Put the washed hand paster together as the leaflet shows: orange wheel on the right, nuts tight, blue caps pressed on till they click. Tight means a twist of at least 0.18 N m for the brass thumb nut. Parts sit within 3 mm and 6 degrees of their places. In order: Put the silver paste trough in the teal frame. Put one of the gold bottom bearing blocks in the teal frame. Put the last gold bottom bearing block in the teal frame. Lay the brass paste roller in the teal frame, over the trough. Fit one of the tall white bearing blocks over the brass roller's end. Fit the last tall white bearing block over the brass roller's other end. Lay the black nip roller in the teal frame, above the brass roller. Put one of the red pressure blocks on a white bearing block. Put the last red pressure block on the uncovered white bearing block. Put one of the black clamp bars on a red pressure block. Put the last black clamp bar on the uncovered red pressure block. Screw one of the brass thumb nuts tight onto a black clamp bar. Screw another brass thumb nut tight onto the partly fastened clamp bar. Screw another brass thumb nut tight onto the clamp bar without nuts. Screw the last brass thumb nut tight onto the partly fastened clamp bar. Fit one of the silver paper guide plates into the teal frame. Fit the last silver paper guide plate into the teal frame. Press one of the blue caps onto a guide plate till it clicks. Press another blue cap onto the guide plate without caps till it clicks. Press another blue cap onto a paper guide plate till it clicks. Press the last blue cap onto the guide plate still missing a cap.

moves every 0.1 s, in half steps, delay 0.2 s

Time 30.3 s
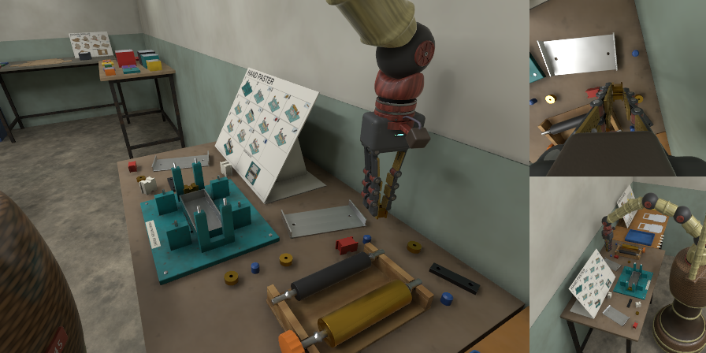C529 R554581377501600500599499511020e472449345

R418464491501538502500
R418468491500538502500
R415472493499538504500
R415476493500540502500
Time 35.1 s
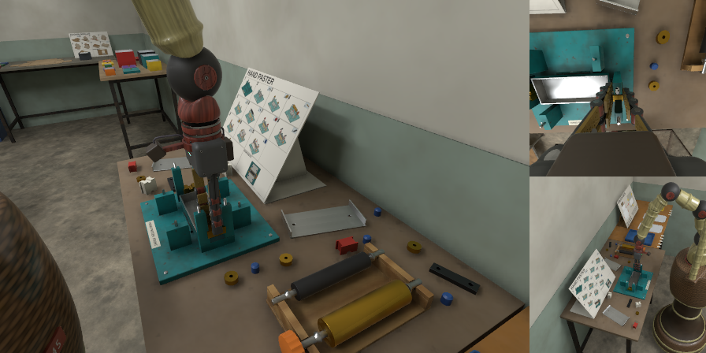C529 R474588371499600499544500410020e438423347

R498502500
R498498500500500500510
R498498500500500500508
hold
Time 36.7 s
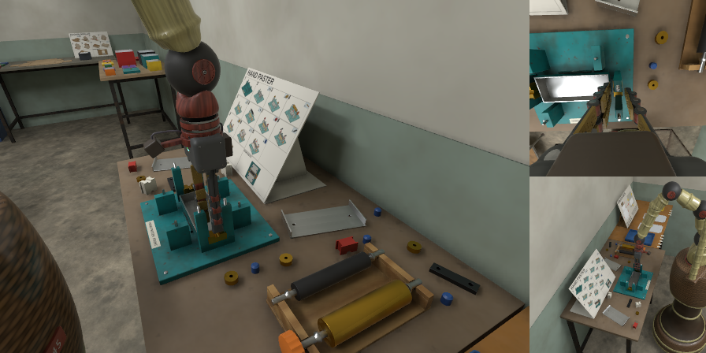C529 R474583371499600499544500410028e436421346

R528432478
R554452460
R572474444
R581488440
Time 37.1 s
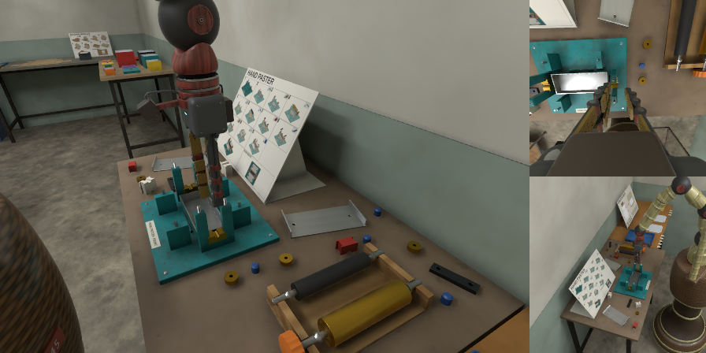C529 R478568369500600500545500410028e428411338

R584498439
R582504438
R582506438
R583508441
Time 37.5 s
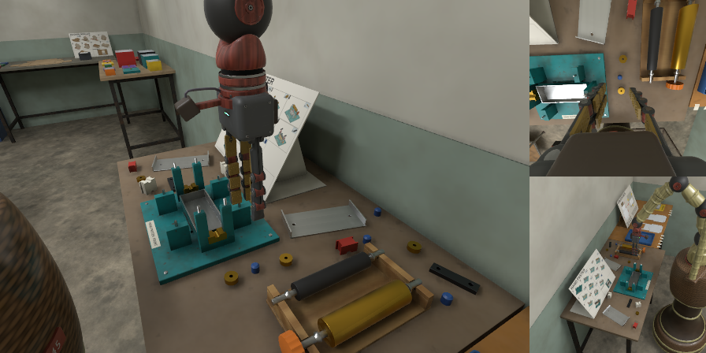C529 R496566356499600500545501410052e435413332

R583512441
R583516441
R581518440
R578520444499500496500
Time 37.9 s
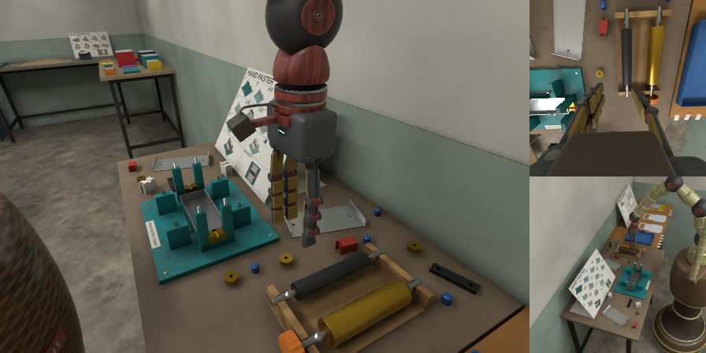C529 R514569343498600500545501410056e446418327

R571522450
R561524456
R546524464
R533524475
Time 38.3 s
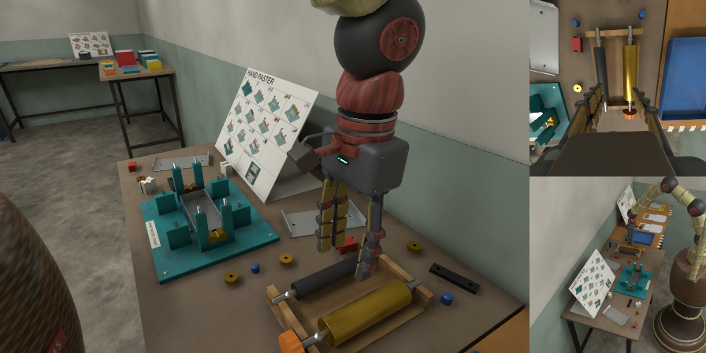C529 R530574332499600500545500410056e458426322

R518518486
R506512493
R500504498
hold
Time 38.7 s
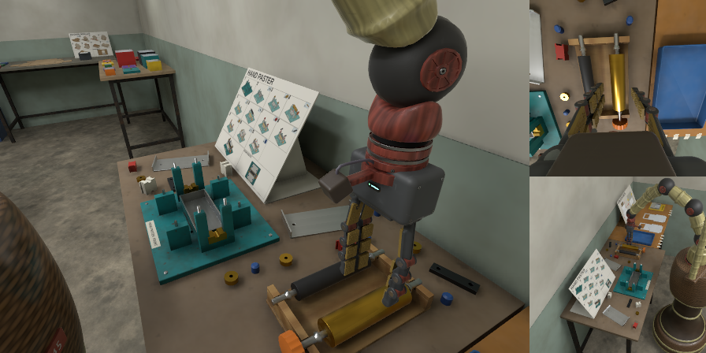C529 R537579327499600500545500410056e464432319

hold
hold
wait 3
R497506497
R497518495
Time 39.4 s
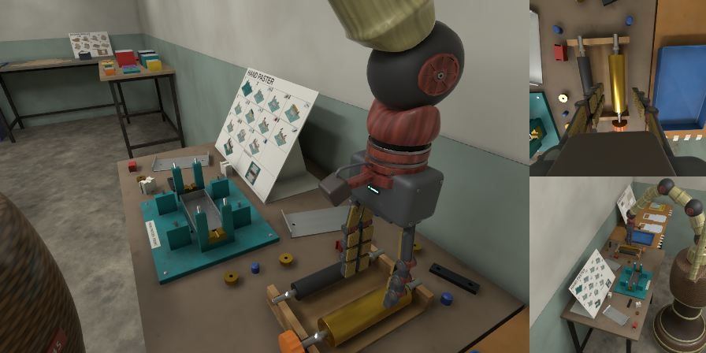C529 R537580327500600500545500410056e464433319

R495530495
R497534497
R498532500
R498528500
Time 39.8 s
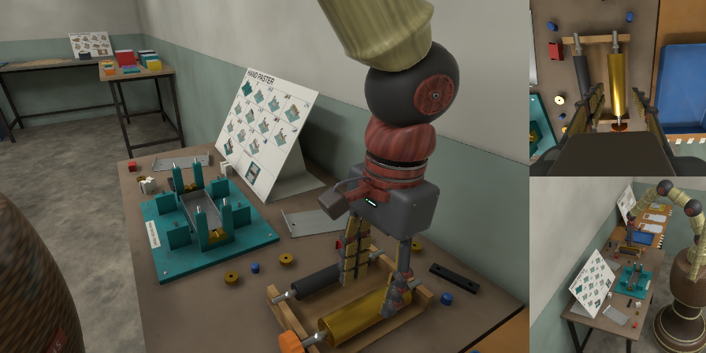C529 R536585327500600500545500410056e466435319

R497528497
R499524498
R499518498
R499510498
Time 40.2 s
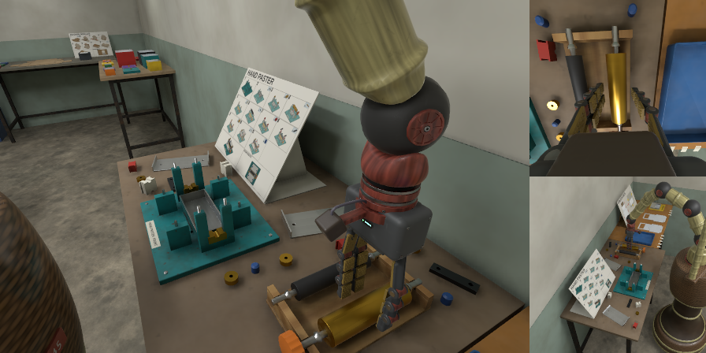C529 R536592327500600500545500410056e469440320

hold
Re518504501
R498496500500500500473
hold
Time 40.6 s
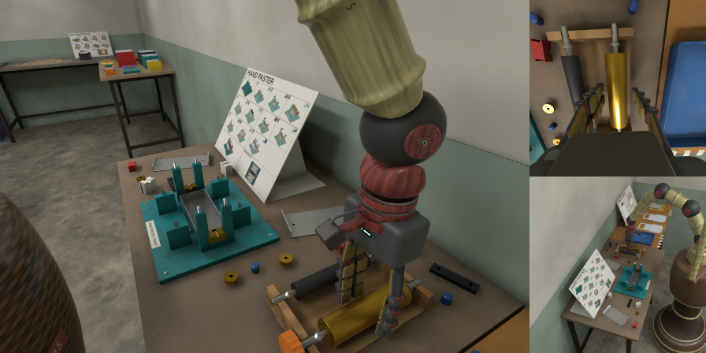C529 R537595327500600500545500410056e471442320

hold
hold
hold
hold
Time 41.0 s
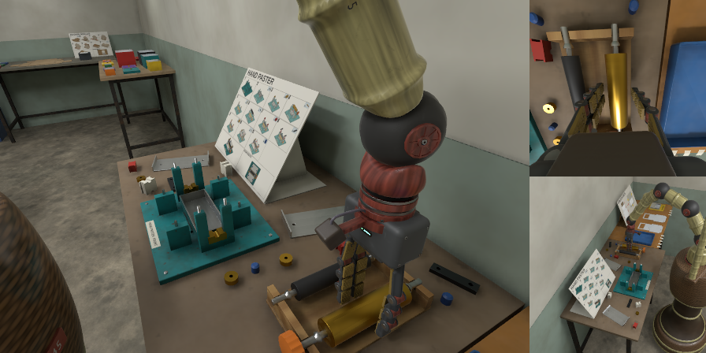C529 R537595327500600499545500410055e471442320

hold
hold
hold
hold
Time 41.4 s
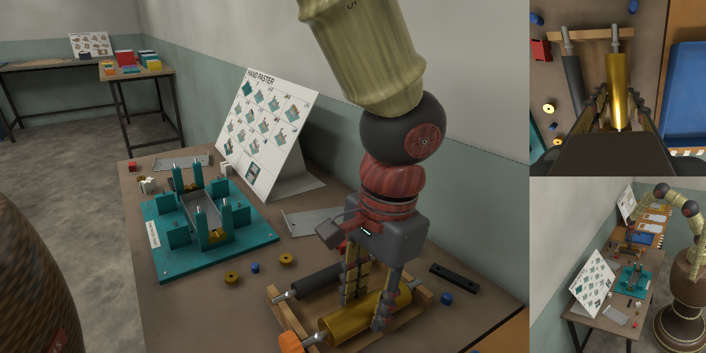C529 R537595327500600499545500410039e471442320

hold
hold
R499484498
R497468497500498500500
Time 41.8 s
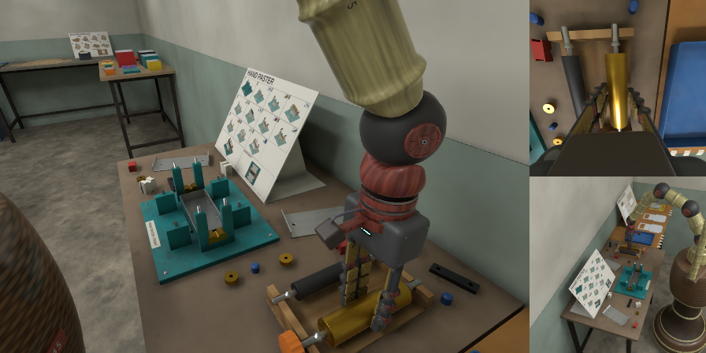C529 R537595327500600499545500410038e471442320

R496442501500494500500
R488424507500488500500
R471414526500478500500
R450420543500468500500
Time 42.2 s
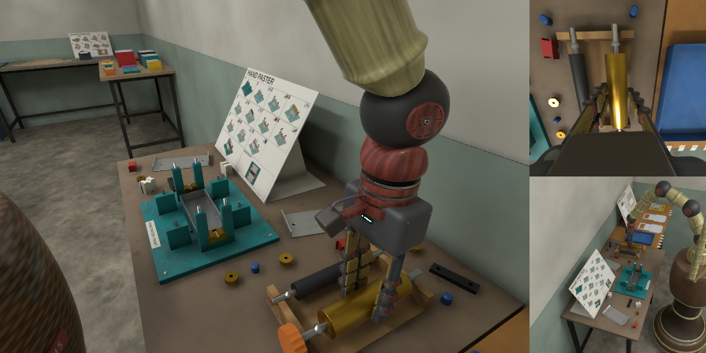C529 R536588327500600500547500412038e469438320

R439436554500464502500
R434450557501462502500
R436460556501462502500
R437466554500462502500
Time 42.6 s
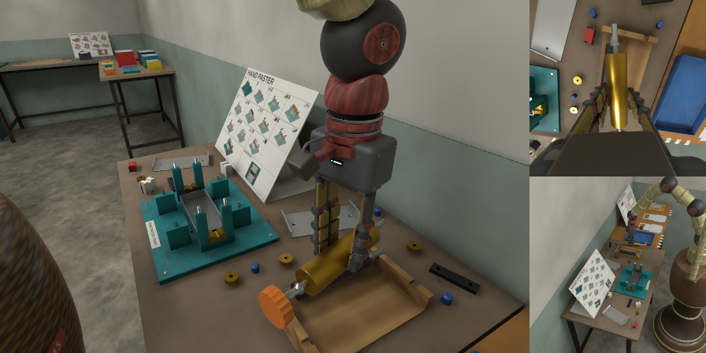C529 R525573337501600500567499426038e457425323

R436470556500462502500
R436472556500462502500
R437474554501460502500
R437478554501460502500
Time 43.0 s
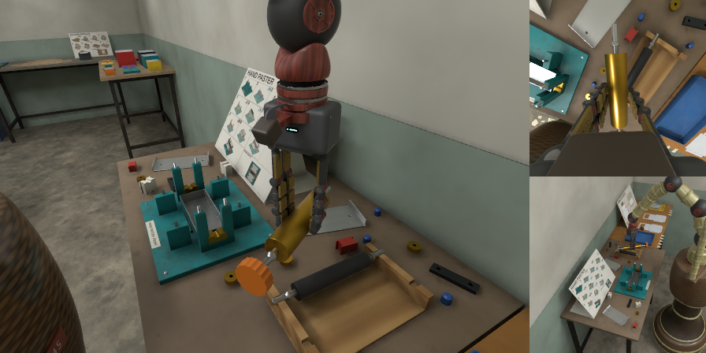C529 R512568350501600500585499448038e447418329

R437480554500462502500
R437482554500462502500
R437484554501462502500
R435484553502462500500
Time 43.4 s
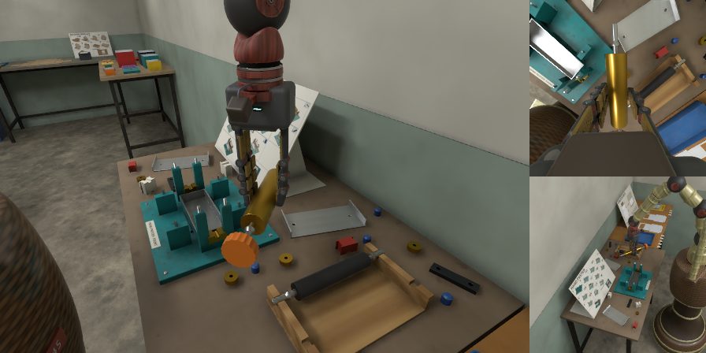C529 R498564362500600500597500475038e438413333

R434486555500462500500
R432488557500462500500
R431494561501462502500
R431496561501462502500
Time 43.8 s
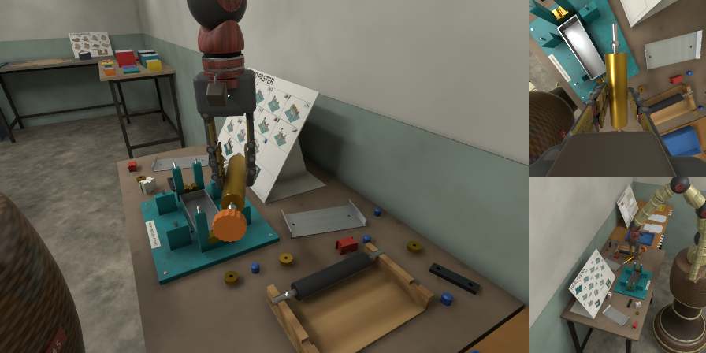C529 R485563375500600500600500504038e429410338

R431502559500464502500e482500537
R436506556500468500500
R447512544502474500500
R459516531502480500500
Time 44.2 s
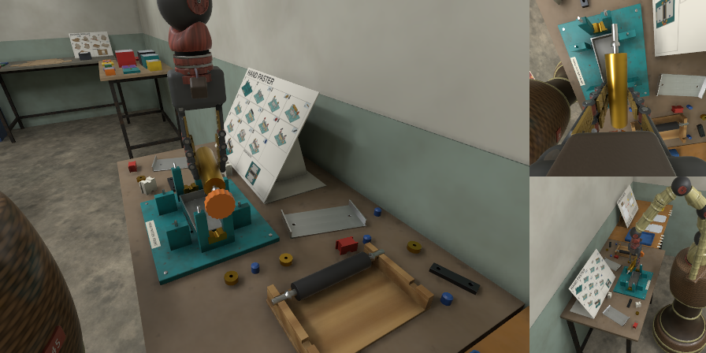C529 R470564388500600500595500532038e423410344

R477514517501488502500
R490510508500494502500
R498502501500498500500
hold
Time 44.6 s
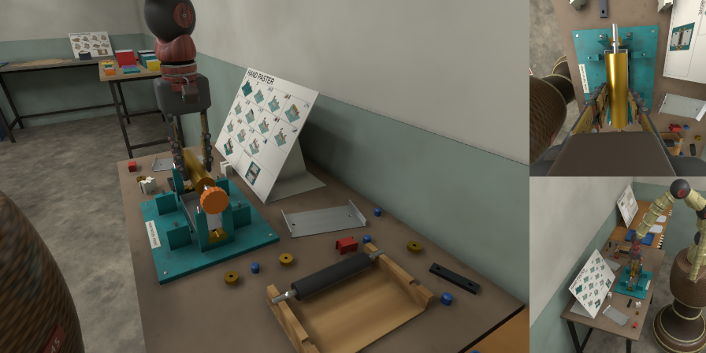C529 R463568394499600500590501544038e421411350

hold
hold
hold
hold
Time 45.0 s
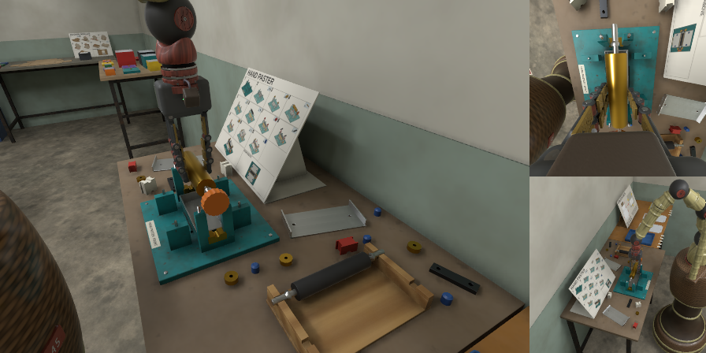C529 R463569395499600501590501544038e422412351

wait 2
R496502499
R496512499
R496518499498500500500
R498516500
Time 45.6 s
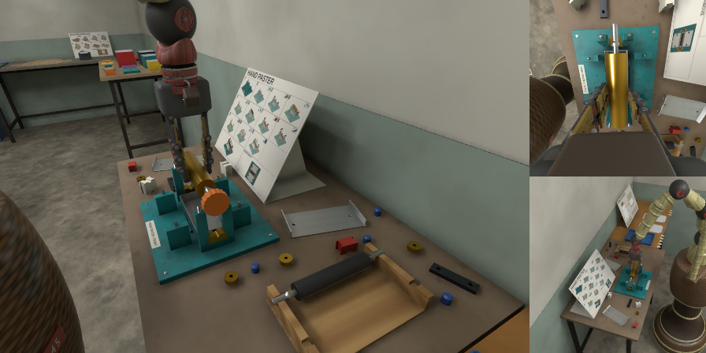C529 R463569395499600501590500544038e422412351

R500510498499500498500
R499506498
R497506497
R497510497
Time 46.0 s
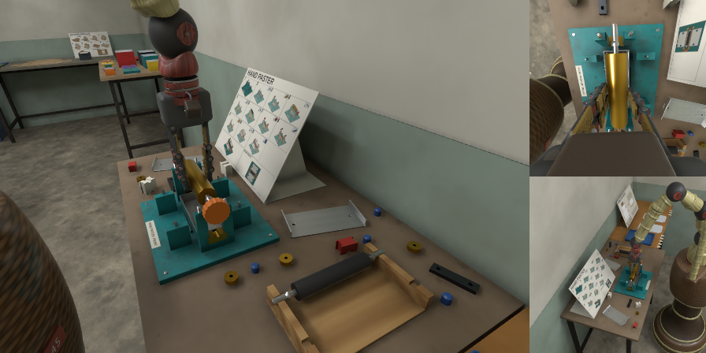C529 R463575395500600500590501544038e424415354

R499520498
R499532498
R499540498
R500536498
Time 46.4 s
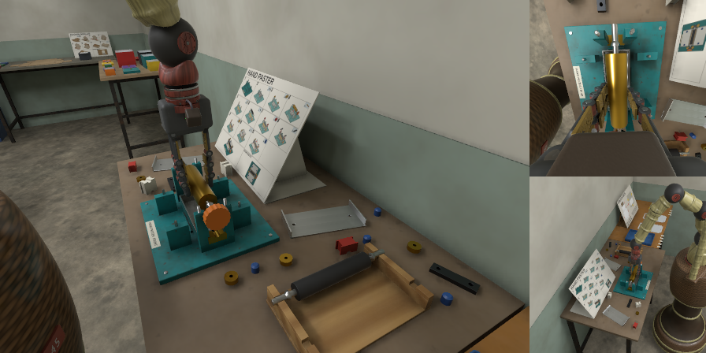C529 R462579395500600500590500544038e426418356

R499528498
R497520497
R497510497
R499502498
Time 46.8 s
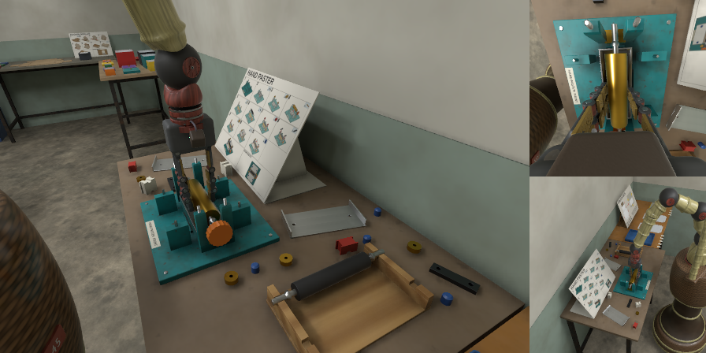C529 R463588395500600499590501544038e430424361

R500498498
R499500498500500500511
hold
hold
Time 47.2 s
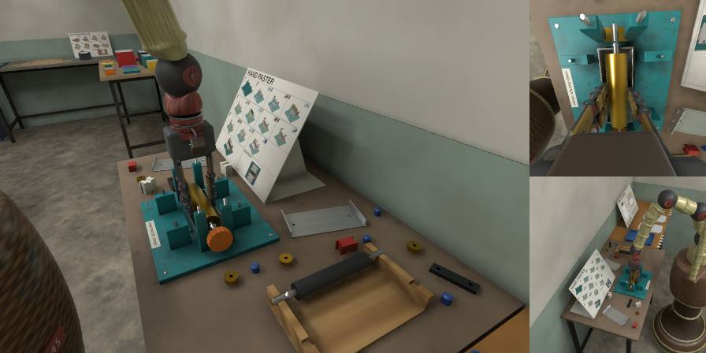C529 R463591395500600500590500544038e432426362

hold
hold
hold
hold
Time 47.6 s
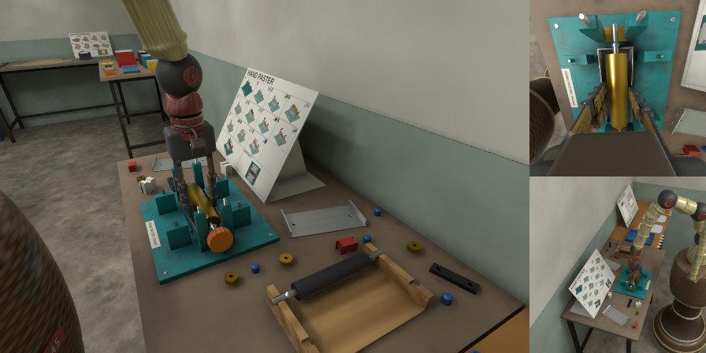C529 R463591395500600500590500544047e432426362

hold
R499484498
R497470497500500500486
R490448499
R479436503500504500500
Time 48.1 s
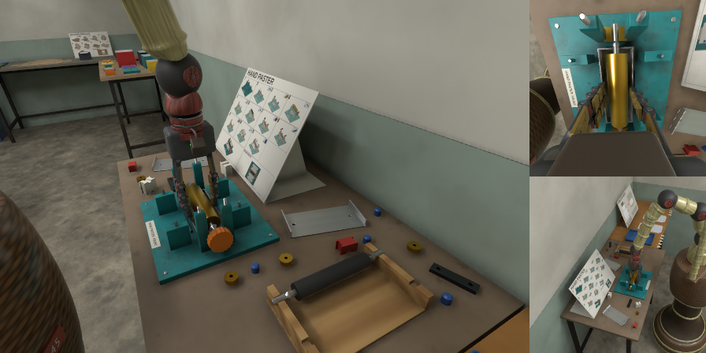C529 R462591395500600499590501544049e431426362

R452446510500516500500
R428466516500530500500
R420482521500536500500
R424488522501536502500
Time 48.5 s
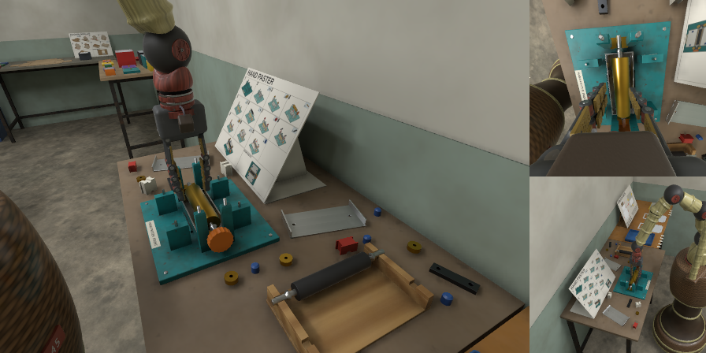C529 R457579396500600500592500539042e424418357

R428492523501536502500
R431494526500536502500
R435498529500536502500
R438498534501536502500
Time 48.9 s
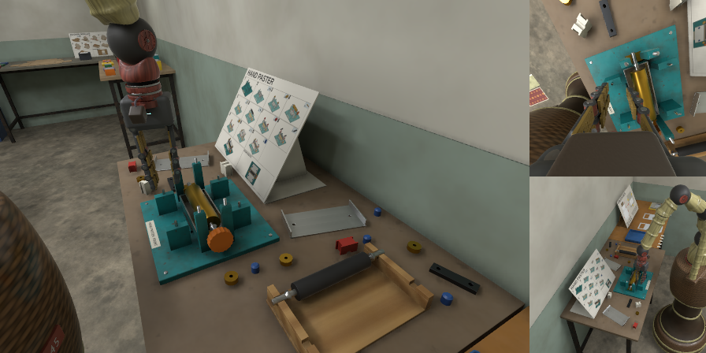C529 R441577401501600500599499513035e414415359

R441500538501538502500
R445504546501538502500
R451508554502536500500
R458508559502536500500
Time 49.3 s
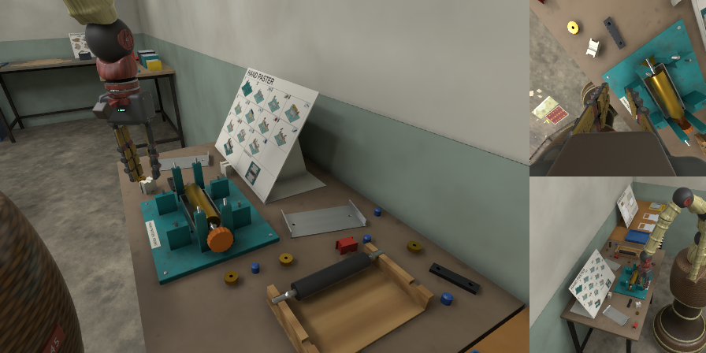C529 R428577409500600499599499486035e407415363

R467512564501534502500
R478516562501532502500
R488520553502526500500
R496518540502518500500
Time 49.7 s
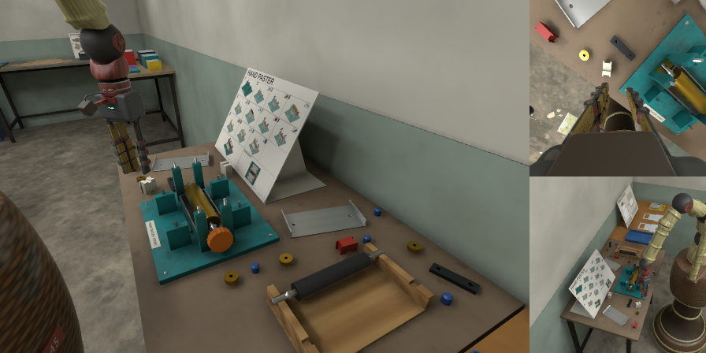C529 R419579422500600499592499460035e402419371

R498516522502510500500
R499510510
R498506500
hold
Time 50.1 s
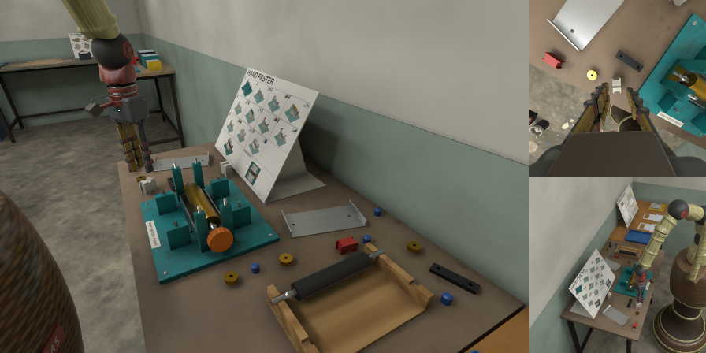C529 R418584432500600499585499447035e402424378

hold
hold
R498496500
hold
hold
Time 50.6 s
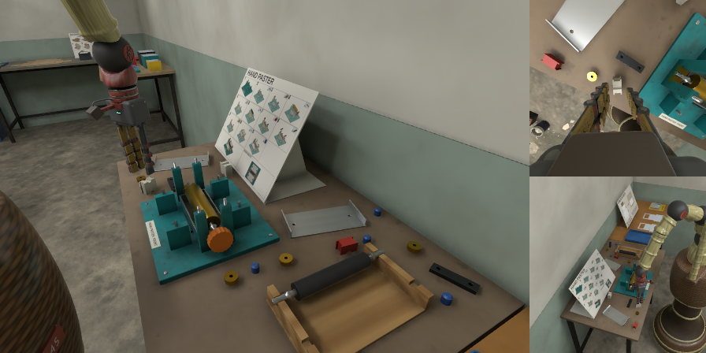C529 R418585432500600500585500447035e402425379

hold
R499504498
R498514500
R498524500500498500500
R496528499
R497526497
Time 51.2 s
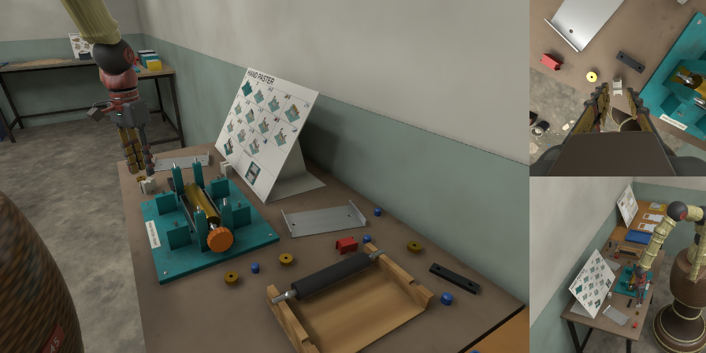C529 R418587432500600500585500447035e403426380

R499520498
R499514498
R499506498
R499500498
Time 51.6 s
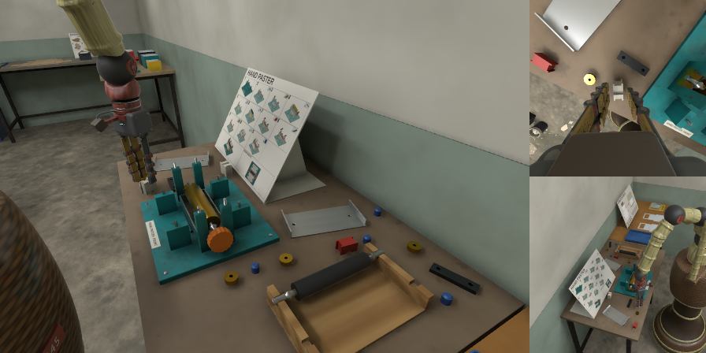C529 R418593432500600500585500448035e403431383

hold
R499498498500500500474
hold
hold
hold
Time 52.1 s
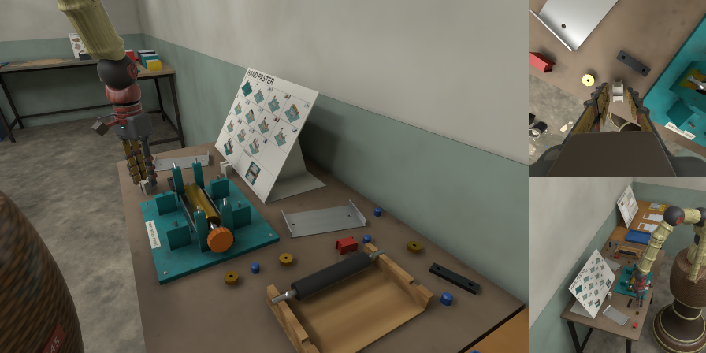C529 R418595432500600500585500448035e404432384

hold
hold
hold
hold
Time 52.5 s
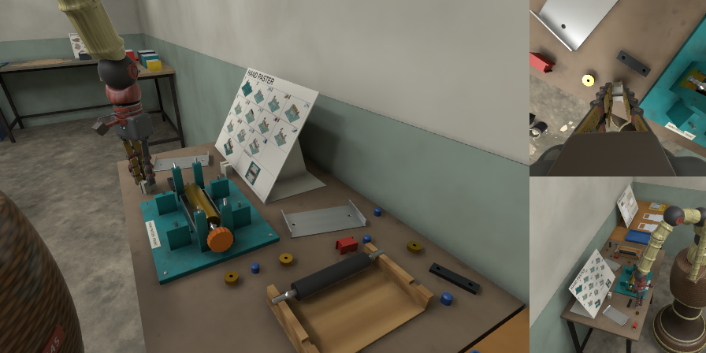C529 R418595432500600500585500448020e404432384

hold
hold
hold
hold
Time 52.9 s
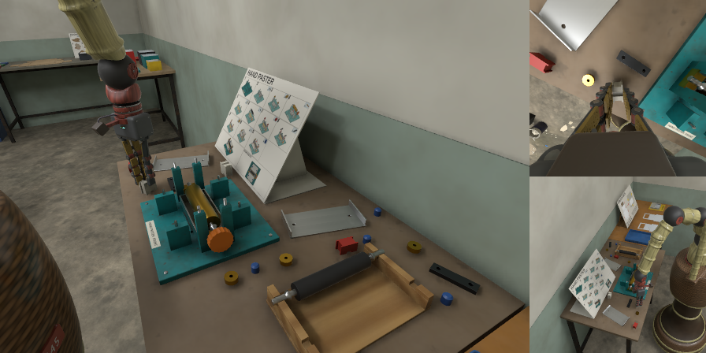C529 R418595432500600500585500448020e404432384

R499484498
R499470498500502500500
R503446497500510500500
R508428494500518500500
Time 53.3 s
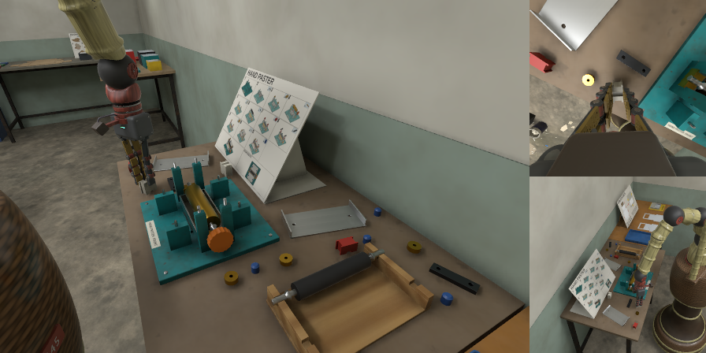C529 R418594432500600500585500448020e403431384

R521414489500524500500
R536410482500530500500
R552414476498532500500
R565424473498534500500
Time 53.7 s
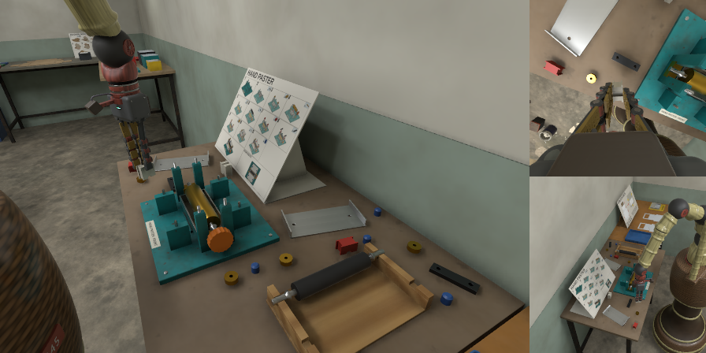C529 R420580431500600500579500438020e403422375

R574440468498534500500
R579456465498532500500
R576470468499526498500
R570484470499522498500
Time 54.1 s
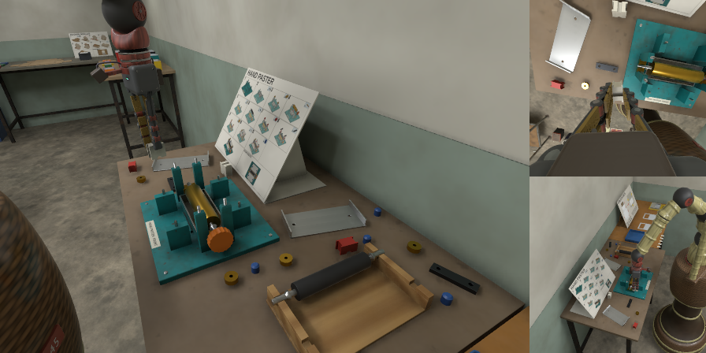C529 R433564425499600500561501421020e406413363

R552500476499516498500
R535512484500512498500
R517516490
R503514495
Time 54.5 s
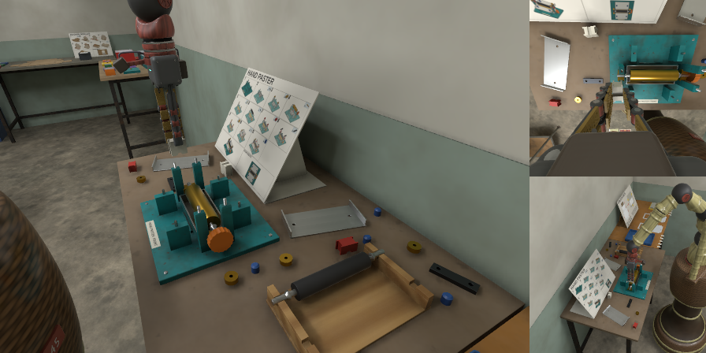C529 R448561419500600500547500412020e412412359

hold
hold
R499496498500500500500
hold
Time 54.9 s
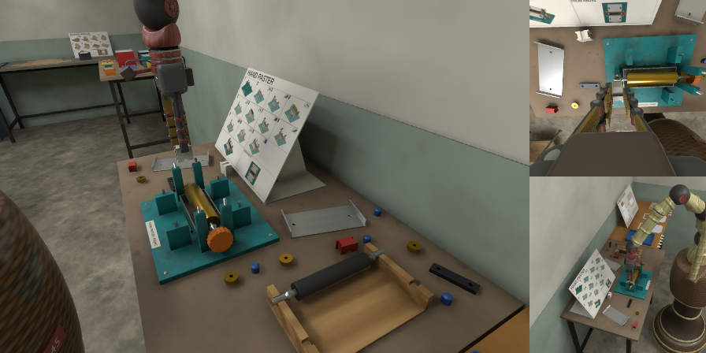C529 R451564418500600500544500410020e414413360

hold
hold
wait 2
R498504500
R498512500
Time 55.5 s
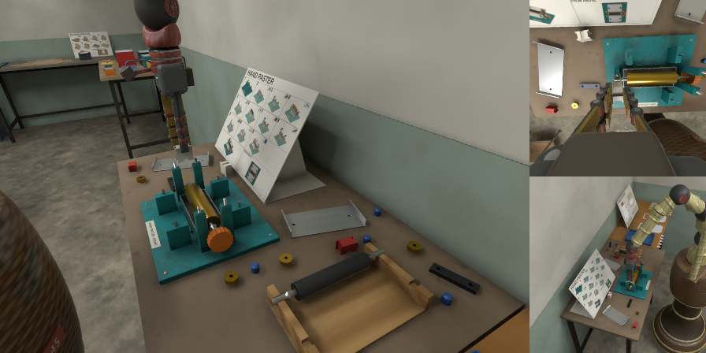C529 R451564418500600500544500410020e414414360

R498516500
R498512500
R499510498500502500500
R499512498
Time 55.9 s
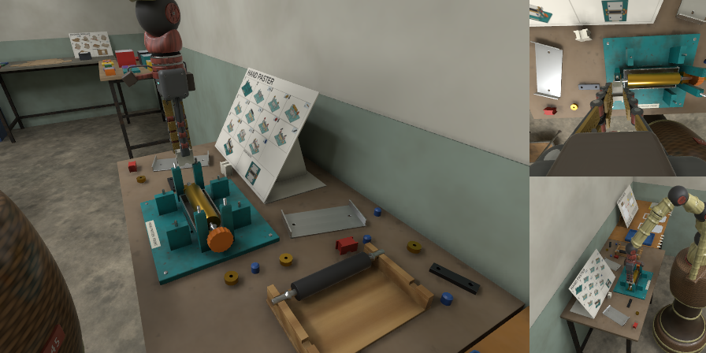C529 R451567419500600500544500410020e415415362

R499520498500500500500
R499530498
R499538498
R499542498
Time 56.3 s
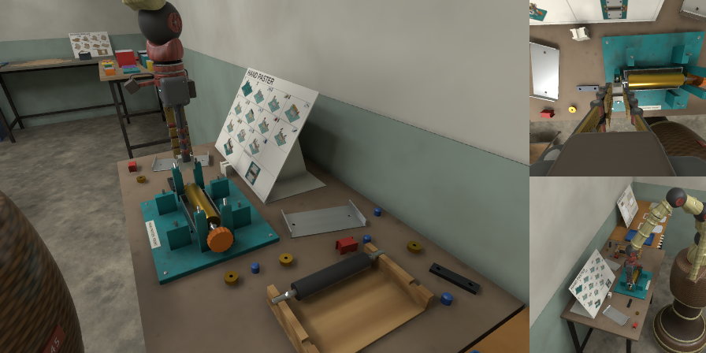C529 R451572419500600499544499410020e417417364

R498536500
R497526497
R499514498
R499508498
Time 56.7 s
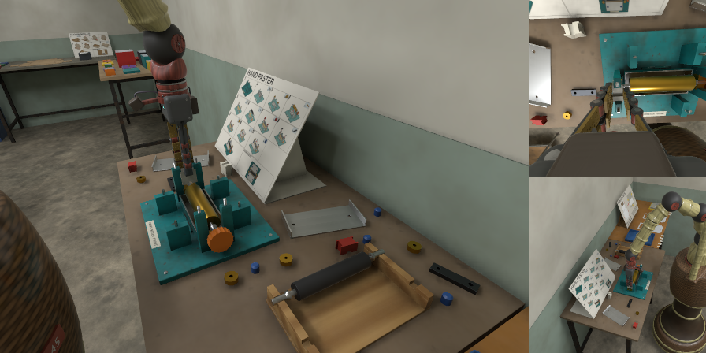C529 R451581419500600499544499410020e419423369

R499504498
R499500498500500500510
R499496498500500500508
hold
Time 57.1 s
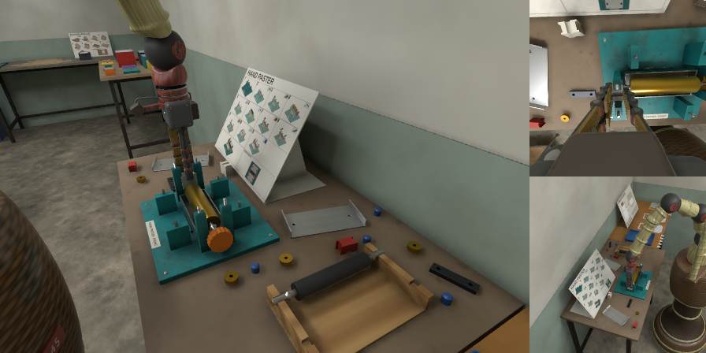C529 R451583419500600499544499410020e420424370

hold
hold
hold
hold
hold
